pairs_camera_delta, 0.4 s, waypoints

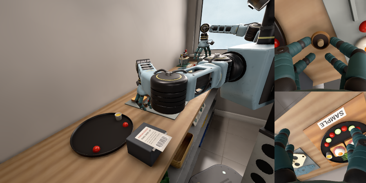R 549 -290 1068, 9 92 39, -93 21 -29, 112, tips 19 -66 131, 19 66 131, -19 66 131, -19 -66 131. L 50 81 695, 9 91 39, 90 -24 35, 32, tips 19 25 130, 19 -24 131, -19 -18 129, -19 18 129. Base. Camera 418, -8 -92 -39

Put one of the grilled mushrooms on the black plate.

R: position x=+0 y=+0 z=+0 rotation rx=+0.1 ry=+0.0 rz=+0.0 | L: position x=-60 y=+22 z=-38 rotation rx=-2.6 ry=-26.2 rz=-10.6 grip=-14 thumb thumb_x=+0 thumb_y=-3 thumb_z=-1 index index_x=+0 index_y=+5 index_z=-1 middle middle_x=+0 middle_y=+0 middle_z=+0 ring ring_x=+0 ring_y=+0 ring_z=+0 | base forward=+0 left=+0 turn_left=+0.0
